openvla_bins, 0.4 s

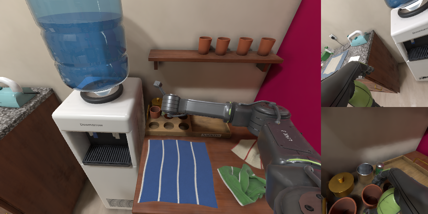R 45 18 761, -33 41 85, 77 -40 50, 61, tips 15 9 124, 23 85 125, 7 85 125, -10 41 65, -21 39 58. L -440 149 293, 0 79 62, 47 54 -70, 96, tips 15 12 123, 21 -106 124, 4 -106 125, -13 -107 122, -28 -104 102. Base. Head -28 38. Camera 554, 0 -79 -62

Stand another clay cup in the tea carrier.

128 123 123 128 128 128 167 128 127 128 128 128 128 128 128 128 128 127 128 128 128 129 128 128 128 128 128 128 255 128 128 128 128 128 128 128 128 128 128 128 128 128 128 128 128 128 128 128 128
